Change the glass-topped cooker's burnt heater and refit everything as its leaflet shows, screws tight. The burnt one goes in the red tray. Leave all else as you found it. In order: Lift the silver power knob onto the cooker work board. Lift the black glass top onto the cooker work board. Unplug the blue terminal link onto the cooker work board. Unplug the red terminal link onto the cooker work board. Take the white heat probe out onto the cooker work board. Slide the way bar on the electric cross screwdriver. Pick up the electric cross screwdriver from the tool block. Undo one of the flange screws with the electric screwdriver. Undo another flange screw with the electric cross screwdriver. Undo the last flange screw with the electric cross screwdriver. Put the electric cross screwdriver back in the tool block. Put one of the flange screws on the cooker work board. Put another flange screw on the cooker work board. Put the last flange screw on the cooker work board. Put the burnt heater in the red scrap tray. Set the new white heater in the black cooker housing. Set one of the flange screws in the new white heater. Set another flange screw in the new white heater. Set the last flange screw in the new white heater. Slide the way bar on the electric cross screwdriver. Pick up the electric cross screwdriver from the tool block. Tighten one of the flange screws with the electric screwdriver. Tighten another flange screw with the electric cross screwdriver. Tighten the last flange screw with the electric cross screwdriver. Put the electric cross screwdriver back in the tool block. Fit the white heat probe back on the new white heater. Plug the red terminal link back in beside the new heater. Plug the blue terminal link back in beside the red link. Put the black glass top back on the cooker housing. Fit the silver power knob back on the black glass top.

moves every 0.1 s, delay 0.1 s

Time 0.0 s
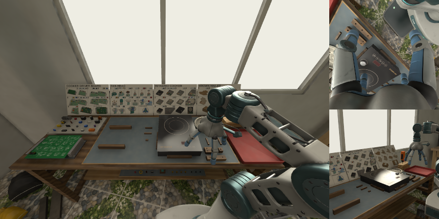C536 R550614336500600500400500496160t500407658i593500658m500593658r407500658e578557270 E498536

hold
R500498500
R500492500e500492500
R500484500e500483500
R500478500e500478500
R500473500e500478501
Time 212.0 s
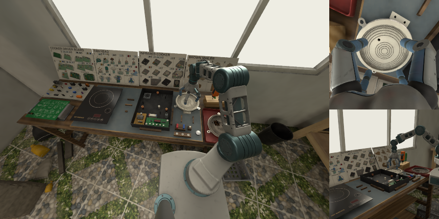C555 R548670399499600500411499546117t500432658i568500658m500568658r432500658e563573335 E503555

R499516499
R499519499
R499519499
R500516500
R500512500t500493500i508500500m500507500r493500500
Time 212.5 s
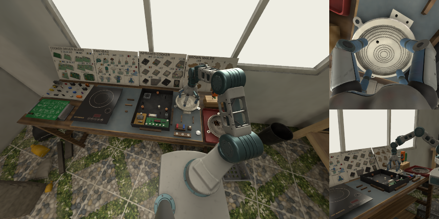C555 R548677398499600500411499546117t500432658i568500658m500568658r432500658e563577337 E503555

R500507500t500481500i519500500m500519500r482500500
Ri518500499
Rt500489499m500512499
Rt500489497i512500497m500512497r489500498
Rt500487497i514500497m500514497r487500497
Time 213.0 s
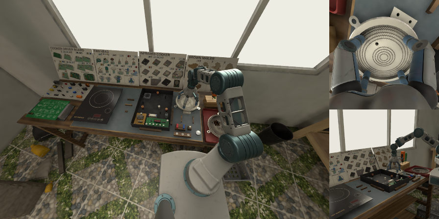C555 R548681398499600500411499546135t500422660i577500660m500576660r423500660e563578338 E503555

Rt500486496i516500496m500517496r485500496
Rt500484495i518500495m500519495r483500495
Rt500482494i520500494m500521493r481500494
Rt500480493i522500493m500523492r480500493
Rt500479493i524500493m500525492r478500493
R500501500500500499500t500477492i526500491m500526491r476500492
Rt500475491i527500490m500528489r474500491
Rt500473490i529500489m500530488r472500490
R500496500t500472490i531500488m500532488r471500490
R500488500t500470489i533500487m500534487r469500489
R500475500t500469487i535500485m500536485r467500487
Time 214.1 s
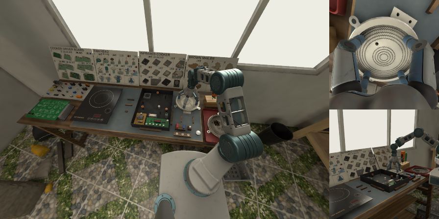C555 R548680398500600500411500546135t500422660i577500660m500576660r423500660e563578338 E503555

R500462500t500467486i536500484m500538484r466500485
R493456500t500465485i538500483m500540483r464500484
R480457499t500464485i540500483m500541482r462500484
R464468497t500462483i542500481m500543480r461500482
R451483496t500461482i543500480m500545479r459500481
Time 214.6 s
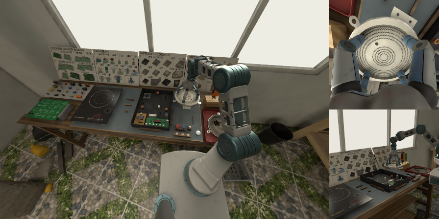C555 R543661398500600501411500546135t500422660i577500660m500576660r423500660e562570333 E503555

R444495496499500501500t500459482i545500479m500547478r457500480e474503504
R442499496t500459481i546500477m500548476r456500479e473507505
R444499495i548500476m500550475r454500478
R443499495i549500475m500551473r453500476
R443499495i550500474m500552472r451500475
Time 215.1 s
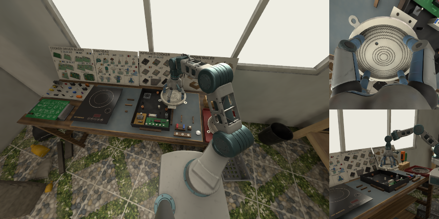C555 R513658396499600500411500546135t500422660i577500660m500576661r423500660e548571335 E503555

R443499496i551500473m500553471r450500474
R446499496501500501500i552500472r449500472
R450501495r448500471
R461505496
R477512498e485512504
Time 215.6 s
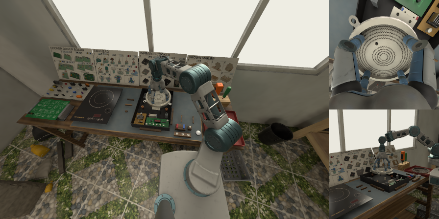C555 R485659393499600500411499546135t500422660i577500660m500576660r423500660e530574338 E503555

R492513500
R499506500
hold
hold
hold
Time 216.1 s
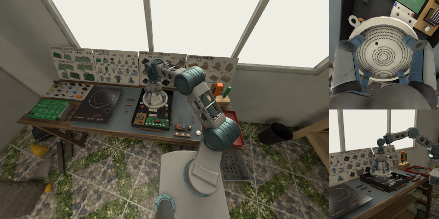C555 R481663393499600500411499546135t500421660i577500660m500576660r423500660e526578339 E503555

R500505499
R500512499
R500514499
R500512499
R500511499
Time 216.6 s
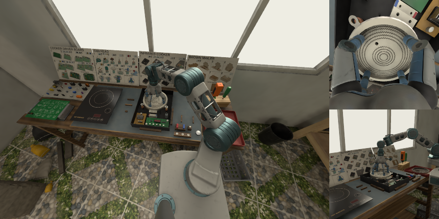C555 R481668393499600501411499546135t500421660i577500660m500576660r423500660e525579340 E503555

R500510499
hold
R500500500
hold
hold
hold
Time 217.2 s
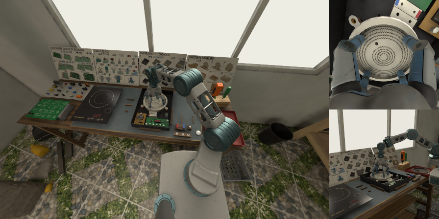C555 R481672393499600500411499546135t500421660i577500660m500576660r423500660e524581341 E503555

R500499500
R500502500
R500503500
R500502500
R500500500500499500500
hold
